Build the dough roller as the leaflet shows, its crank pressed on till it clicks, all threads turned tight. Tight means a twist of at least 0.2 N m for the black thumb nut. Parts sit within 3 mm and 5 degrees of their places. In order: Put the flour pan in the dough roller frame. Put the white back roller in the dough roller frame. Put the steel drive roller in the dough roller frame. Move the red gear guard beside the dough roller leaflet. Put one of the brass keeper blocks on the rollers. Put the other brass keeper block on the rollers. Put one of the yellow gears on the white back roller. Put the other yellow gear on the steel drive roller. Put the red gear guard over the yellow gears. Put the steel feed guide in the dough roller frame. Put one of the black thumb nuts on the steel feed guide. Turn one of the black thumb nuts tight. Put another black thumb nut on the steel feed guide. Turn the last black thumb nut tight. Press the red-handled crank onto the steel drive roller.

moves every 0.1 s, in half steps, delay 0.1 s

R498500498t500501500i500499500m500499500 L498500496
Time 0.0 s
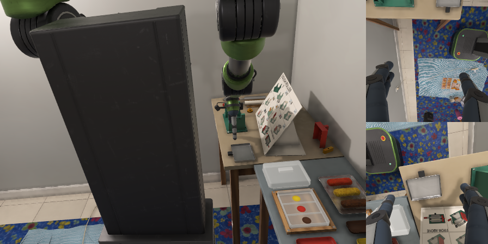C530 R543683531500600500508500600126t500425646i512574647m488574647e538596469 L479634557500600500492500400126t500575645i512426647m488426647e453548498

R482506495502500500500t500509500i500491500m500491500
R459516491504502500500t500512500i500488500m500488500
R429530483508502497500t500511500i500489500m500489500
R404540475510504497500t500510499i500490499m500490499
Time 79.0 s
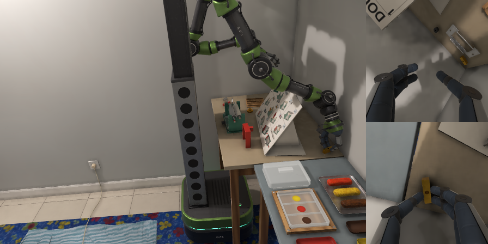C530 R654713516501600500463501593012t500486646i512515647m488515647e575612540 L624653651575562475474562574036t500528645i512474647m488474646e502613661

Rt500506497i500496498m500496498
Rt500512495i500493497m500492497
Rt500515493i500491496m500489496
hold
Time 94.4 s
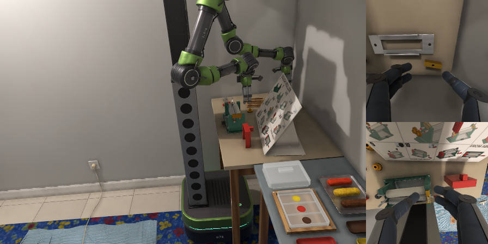C530 R568670581499600496499496400028t500476646i512522647m488522647e493606521 L654701676506600496513503599060t500539645i512462647m488462646e567615657

L502512504504506504500
hold
hold
hold
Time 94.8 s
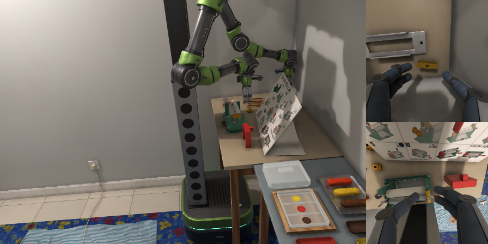C530 R568670581499600496499496400028t500476646i512522647m488522647e493606521 L656704679500600500518500598060t500539645i512462647m488462646e574613657

hold
hold
hold
hold
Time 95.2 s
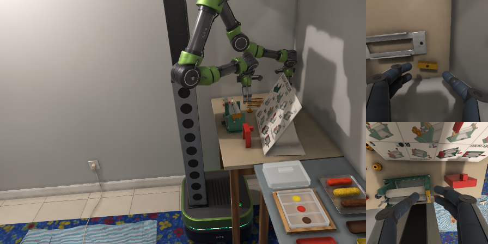C530 R568670581499600496499496400028t500476646i512522647m488522647e493606521 L656704679500600500518500598060t500539645i512462647m488462646e574613657

R498502496
R496502496 L496498496
hold
hold
L498500498
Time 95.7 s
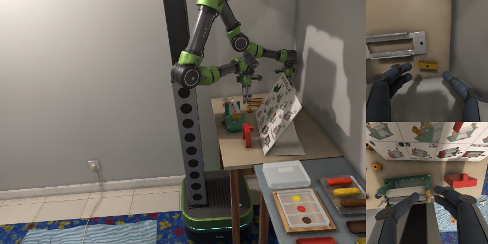C530 R567670581499600496499496400028t500476646i512522647m488522647e493606520 L656704678500600500518500598060t500539645i512462647m488462646e573613657

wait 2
L498516500t500504500i500496500m500496500
R500502494 L498534500500500502500
L496544500
L498544500
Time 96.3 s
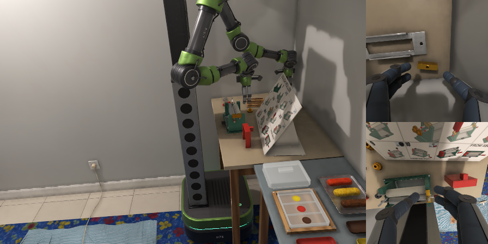C530 R567670581499600496499496400028t500476646i512522647m488522647e493606520 L656706679500600500518500598065t500542645i512460647m488460646e574613657

L498540500
L498534498
L498524498
hold
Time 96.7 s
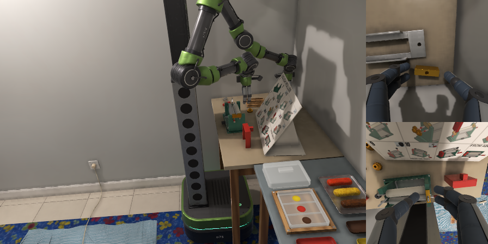C530 R567670581499600496499496400028t500476646i512522647m488522647e493606520 L656713679499600500518500598067t500543645i512458647m488459646e580610657

hold
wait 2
Lt500496500i500504500m500504500
Lt500495500i500505500m500505500
Lt500495500i500505500m500505500
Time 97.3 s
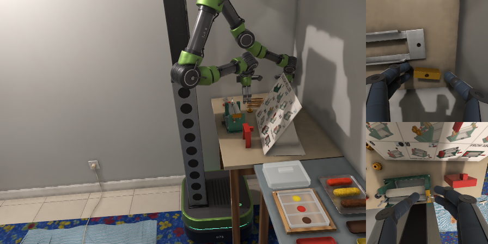C530 R567670581499600496499496400028t500476646i512522647m488522647e493606520 L656714679499600500518500598066t500542645i512459647m488459646e581609657

Lt500495500i500505500m500505500
Lt500495500i500505500m500505500
Lt500495500i500505500m500505500
Lt500495500i500505500m500505500
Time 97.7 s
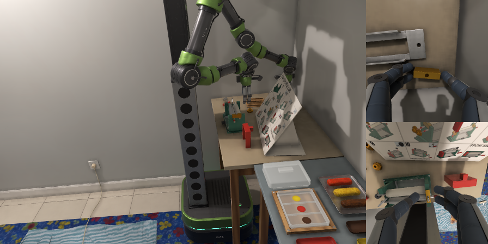C530 R567670581499600496499496400028t500476646i512522647m488522647e493606520 L656714679499600500518500598054t500536645i512465647m488465646e581609657

Lt500495500i500505500m500505500
Lt500501500i500505500m500505500
Lt500498500i500502500m500502500
Lt500491498i500506499m500505499
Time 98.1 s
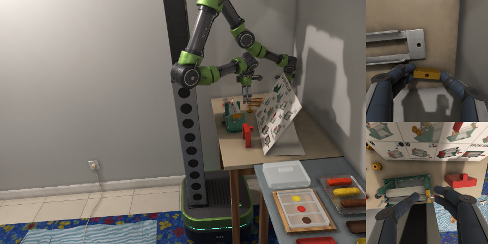C530 R567670581499600496499496400028t500476646i512522647m488522647e493606520 L656714679499600500518500598047t500534645i512470647m488470647e581609657

Lt500484496i500509498m500508498
Lt500484496i500511497m500510498
Lt500484496i500513497m500512497
hold
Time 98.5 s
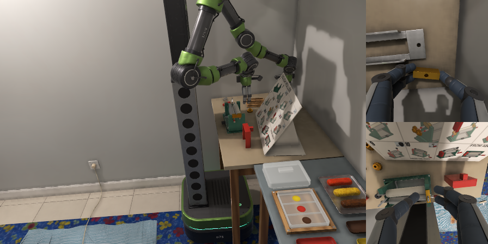C530 R567670581499600496499496400028t500476646i512522647m488522647e493606520 L656714679499600500518500598043t500530645i512470647m488470646e581609657

hold
L498480498
L496460496
L483442491
L462434481
L425450467
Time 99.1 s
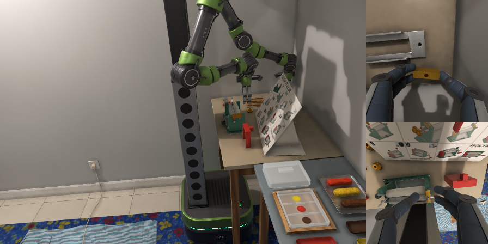C530 R567670581499600496499496400028t500476646i512522647m488522647e493606520 L655710679499600500518500598043t500530645i512470647m488470646e577612657

L392472456
L372498449
L372512449500498500500
L391522458
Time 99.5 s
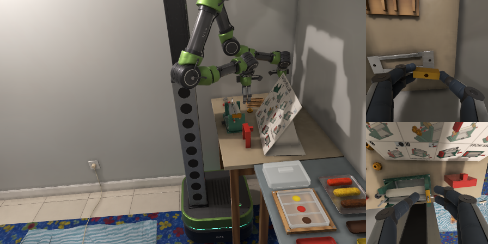C530 R567670581499600496499496400028t500476646i512522647m488522647e493606520 L641704673500600500518500598043t500530645i512470647m488470646e557618655

L417526468
L450522480500500500500
hold
hold
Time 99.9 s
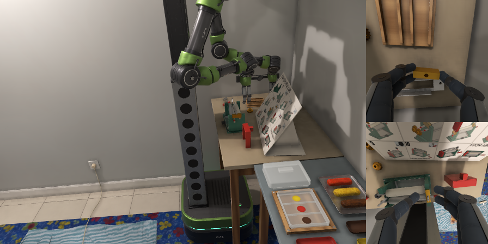C530 R567670581499600496499496400028t500476646i512522647m488522647e493606520 L626707668500600500517500598043t500530645i512470647m488470646e543620655

hold
hold
R500502496
L498500498
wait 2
L498512498
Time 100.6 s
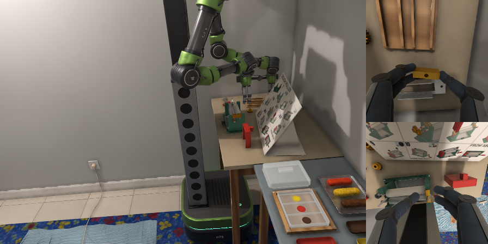C530 R567670581499600496499496400028t500476646i512522647m488522647e493606520 L625708667500600500518500598043t500530645i512470647m488470646e543620655

L498524500
L498530500
L500528500
L500524498
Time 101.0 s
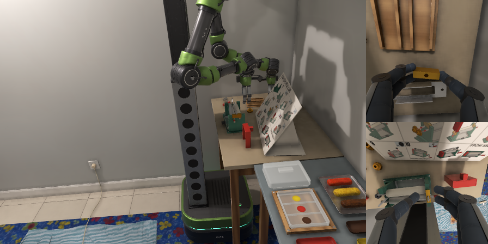C530 R567670581499600496499496400028t500476646i512522647m488522647e493606520 L625711668500600500518500598043t500530645i512470647m488470646e544620655

L500520498
L498514498
hold
hold
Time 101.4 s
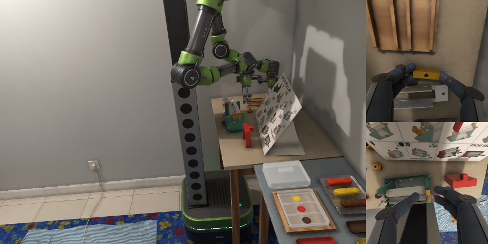C530 R567670581499600496499496400028t500476646i512522647m488522647e493606520 L625714668500600500518500598043t500530645i512470647m488470646e545620655

hold
Lt500489498i500510498m500509498
Lt500496499i500503499m500503499
Lt500501500i500499500m500499500
Lt500502500i500498500m500498500
Lt500503500i500497500m500497500
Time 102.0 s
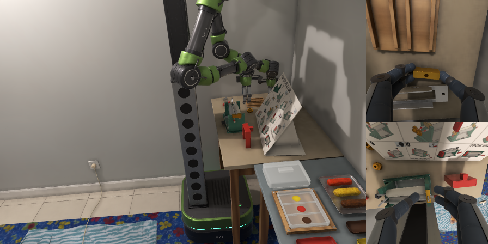C530 R567670581499600496499496400028t500476646i512522647m488522647e493606520 L625714668500600500518500598046t500532645i512468647m488469646e545620655

Lt500504500i500496500m500496500
Lt500505500i500495500m500495500
hold
Li500498500
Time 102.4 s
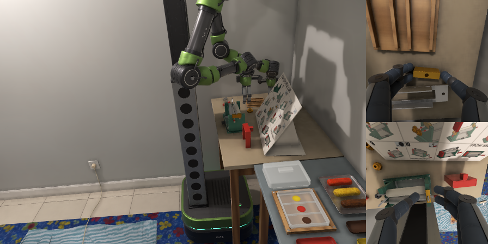C530 R567670581499600496499496400028t500476646i512522647m488522647e493606520 L625714668500600500518500598055t500537645i512464647m488465646e545620655

Lt500501501
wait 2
L500478498498500500500
L498452494
L487426483493490492500
L474414470489476483500
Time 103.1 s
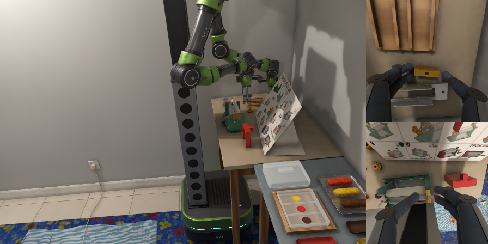C530 R567670581499600496499496400028t500476646i512522647m488522647e493606520 L626711668500600499518501598058t500538646i512463647m488463646e544620655

L461420455482458471500
L454432449475442464500
L456450451471430460500
L463464459469424460500
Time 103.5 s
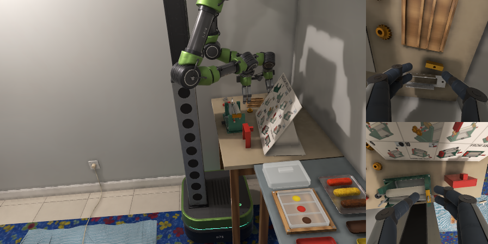C530 R567670581499600496499496400028t500476646i512522647m488522647e493606520 L621698662513599493500508600058t500538646i512463647m488463646e531620657

L471474466469420460500
L476480472469420462500
L478482474469420462500
L478484476469420462500
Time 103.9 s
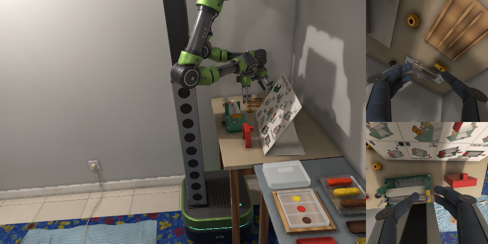C530 R567670581499600496499496400028t500476646i512522647m488522647e493606520 L616693656539591488463528589058t500538646i512463647m488463646e518618659

L482488479469418464500
L487492485469418466500
L493498490470416468500
L496504496468416470500
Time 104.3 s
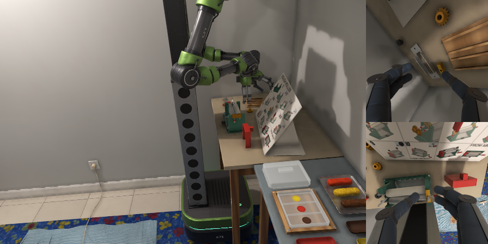C530 R567670581499600496499496400028t500476646i512522647m488522647e493606520 L614690653561579496437551559058t500538646i512463647m488463646e510616663

L500506498468416472500
L502508500468416472500
L502508498468416474500
L502508500468416474500
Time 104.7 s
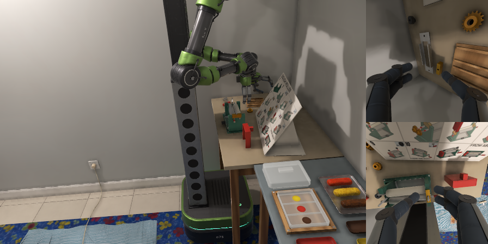C530 R567670581499600496499496400028t500476646i512522647m488522647e493606520 L614690653571569514429569517058t500538646i512463647m488463646e508615665

L504510502466416476500
L508512505464416481500
L511514507463416483500
L513516509463416485500
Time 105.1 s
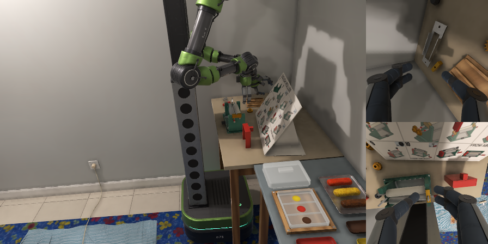C530 R567670581499600496499496400028t500476646i512522647m488522647e493606520 L615691654568564534442576473058t500538646i512463647m488463646e510615666

L513516511463414487500
L515516511461414487500
L517516513461416487500
L515516513461416487500
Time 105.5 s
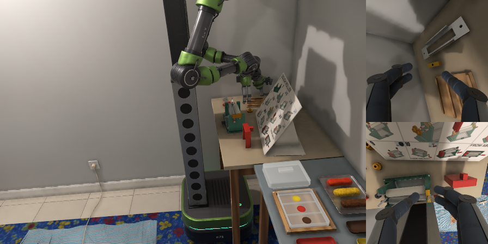C530 R567670581499600496499496400028t500476646i512522647m488522647e493606520 L617694657553568550470570436058t500538646i512463647m488463646e514617663

L517516513461416487500
L515516513461416489500
L517516515461416487500
L515516515461416487500
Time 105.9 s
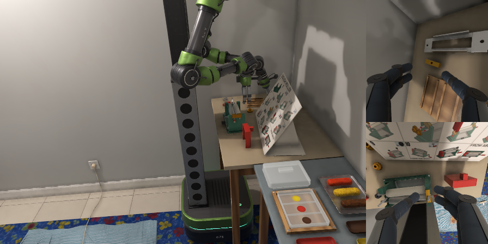C530 R567670581499600496499496400028t500476646i512522647m488522647e493606520 L619696659534577554509555417058t500538646i512463647m488463646e518618660

L515516515461416487500
L515514515461416489500
L513516517459418489500
L513516517457418491500
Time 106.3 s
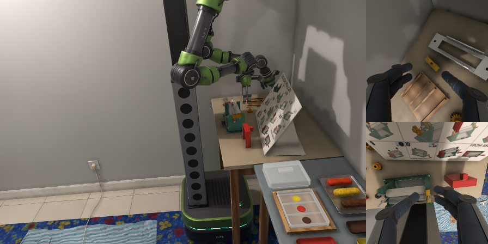C530 R567670581499600496499496400028t500476646i512522647m488522647e493606520 L621699662515587548551535421058t500538646i512463647m488463646e522619658

L513518517453420491500
L513518517451422492500
L513516517451426492500
L513512517451430492500
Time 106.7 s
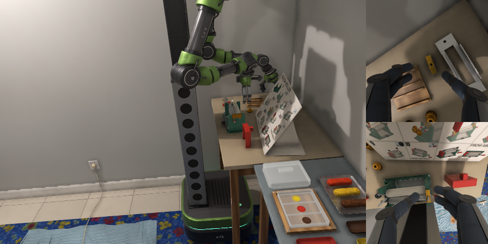C530 R567670581499600496499496400028t500476646i512522647m488522647e493606520 L623702665501596528583515446058t500538646i512463647m488463646e525619656

L511508513459440493500
L509506511467454494500
L506504506482472497500
L504502502490486499500
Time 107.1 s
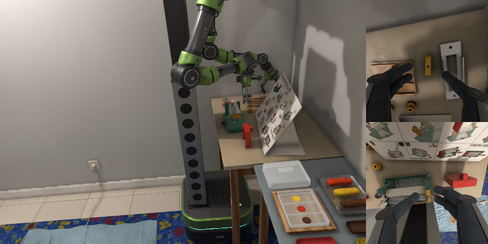C530 R567670581499600496499496400028t500476646i512522647m488522647e493606520 L625704667500600504597501476058t500538646i512463647m488463646e527620654

hold
hold
hold
hold
hold
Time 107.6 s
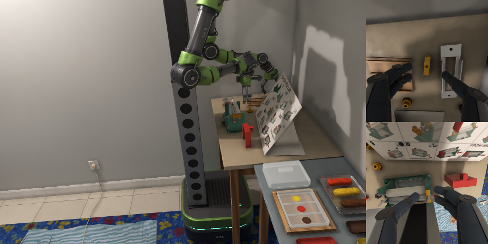C530 R567670581499600496499496400028t500476646i512522647m488522647e493606520 L625704668500600499598500482058t500538646i512463647m488463646e528620654

hold
hold
L500502496
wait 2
Lt500491500i500508500m500508500
Lt500488500i500512500m500512500
Lt500488500i500512500m500512500
Lt500495499i500504499m500504500
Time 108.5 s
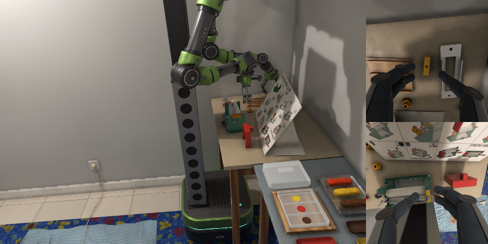C530 R567670581499600496499496400028t500476646i512522647m488522647e493606520 L625704667500600499598500482041t500530646i512471647m488471646e528620654

Lt500482494i500514496m500513497
Lt500495499i500503500m500503500
Lt500486495i500511497m500511497
Lt500507503i500496502m500497502
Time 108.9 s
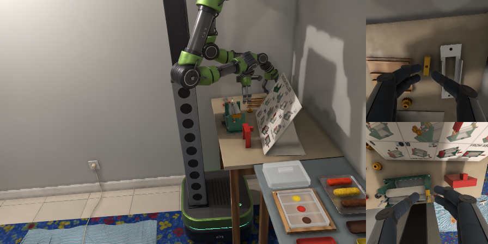C530 R567670581499600496499496400028t500476646i512522647m488522647e493606520 L625704667500600499598500482020t500518643i512480645m488480645e528620654

hold
Lm500495502
hold
hold
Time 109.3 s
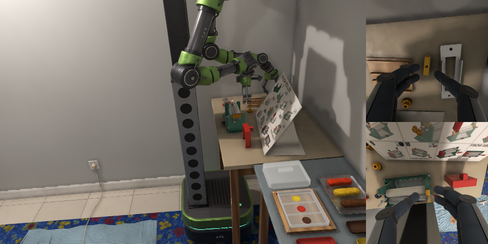C530 R567670581499600496499496400028t500476646i512522647m488522647e493606520 L625704667500600499598500482029t500524646i512477647m488478647e528620654

L500510496
L498526494502500500500
L498538494
L498542496
L500540498
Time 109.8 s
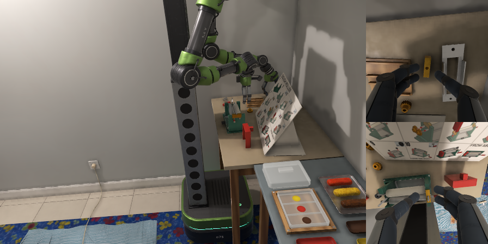C530 R567670581499600496499496400028t500476646i512522647m488522647e493606520 L625708667500600500598500482029t500524646i512477647m488478647e529620654

L500538498
L498530496
L500518496
L500508496
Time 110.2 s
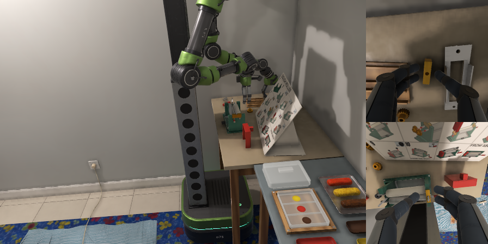C530 R567670581499600496499496400028t500476646i512522647m488522647e493606520 L625713667500600500598500482029t500524646i512477647m488478647e531620655

hold
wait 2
Lt500494500i500505500m500506500
hold
Lt500494500i500506500m500506500
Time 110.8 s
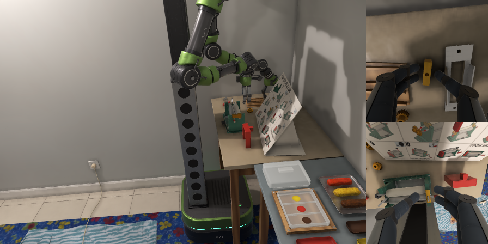C530 R567670581499600496499496400028t500476646i512522647m488522647e493606520 L625714667500600500598500482027t500523646i512478647m488478647e532620655

Lt500494500i500506500m500506500
Lt500494500i500505500m500506500
Lt500494500i500506500m500506500
Lt500499500i500506500m500501500
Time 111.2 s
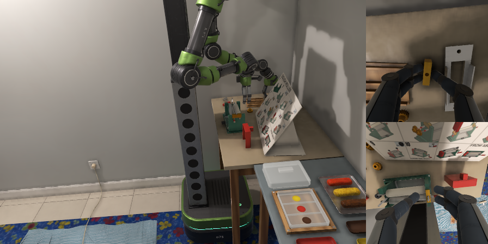C530 R567670581499600496499496400028t500476646i512522647m488522647e493606520 L625714667500600500598500482012t500515646i512485647m488486647e532620655

Lt500496498i500502499m500504498
Lt500491496i500506497m500508497
Lt500485494i500508496m500511496
Lt500485493i500511495m500512495
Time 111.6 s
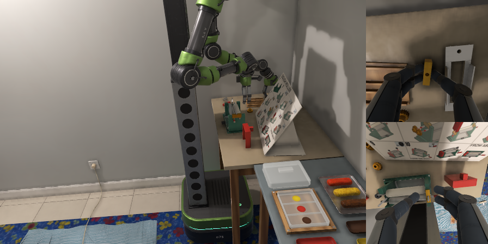C530 R567670581499600496499496400028t500476646i512522647m488522647e493606520 L625714667500600500598500482010t500514646i512487647m488487647e532620655

hold
Lt500486494
hold
hold
L500486498
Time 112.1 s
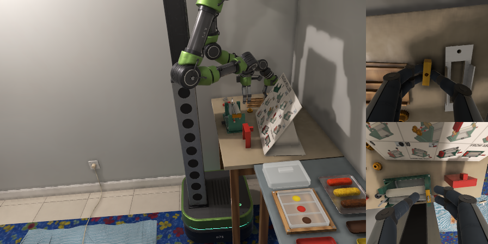C530 R567670581499600496499496400028t500476646i512522647m488522647e493606520 L625714667500600500598500482008t500513645i512487647m488487647e532620655

L500470498
L500446496
L498426494500504502500
L493406488502520506500
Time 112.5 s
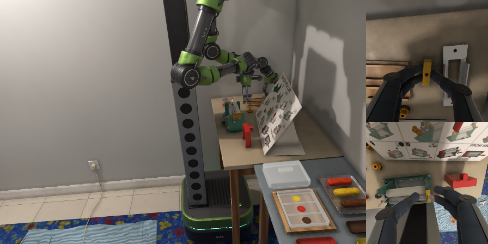C530 R567670581499600496499496400028t500476646i512522647m488522647e493606520 L625709667500600500598500482008t500513645i512487647m488487647e530620655

L489392485505540510500
L486382479505558512500
L484378475505568514500
L484380475505570514500
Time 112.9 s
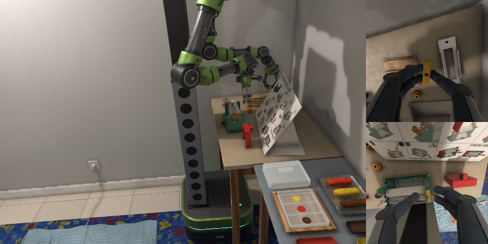C530 R567670581499600496499496400028t500476646i512522647m488522647e493606520 L624692665496600503592505462008t500513645i512487647m488487647e526620654

L484388477505566514500
L487408481505556512500
L491430485505544510500
L495456488503526508500
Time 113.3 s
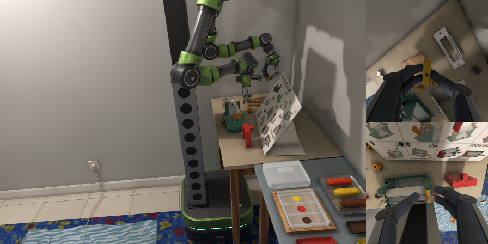C530 R567670581499600496499496400028t500476646i512522647m488522647e493606520 L621674662491599508573512433008t500513645i512487647m488487647e528620654

hold
hold
hold
hold
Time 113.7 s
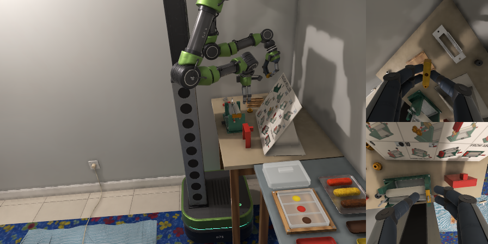C530 R567670581499600496499496400028t500476646i512522647m488522647e493606520 L621670661489599510567514427008t500513645i512487647m488487647e530620655

B499500500
B492497500
B480493500
B465488501
B453484501
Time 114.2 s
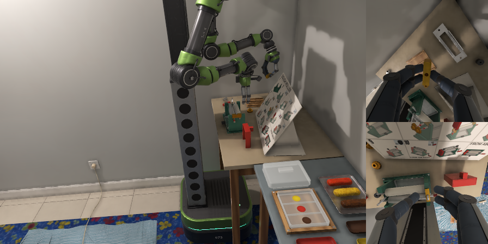C530 R565671581499600496499496400028t500476646i512522647m488522647e490606519 L619671661489599509567515427008t500513645i512487647m488487647e527620654

B444481501
B441480501
B443481502
B449483502
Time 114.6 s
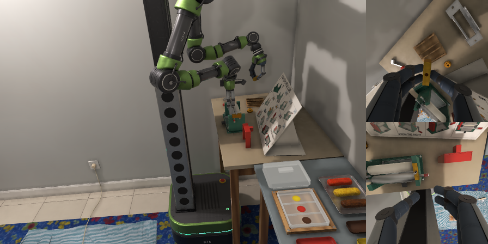C530 R542670573499600496499496400028t500476646i512522647m488522647e468605512 L595670653489599510567514428008t500513645i512487647m488487647e504620647

B460486501
B473489500
B487493500
B491491500
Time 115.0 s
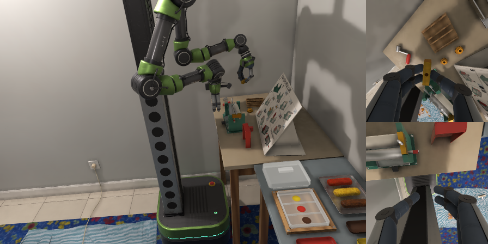C530 R525670567499600497499497400028t500476646i512522647m488522647e452606506 L578670648490599510568514428008t500513645i512487647m488487647e488620641

B485483500
B474472501
L491498493 B465465501
Lt500487495m500513495 B461463500
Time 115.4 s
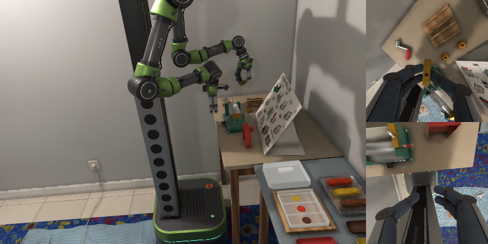C530 R521671562498600496500496400028t500476646i512522647m488522647e447606499 L574671643488599509568514428008t500513645i512487647m488487647e482620635

B462466500
B470474500
B483485500
hold
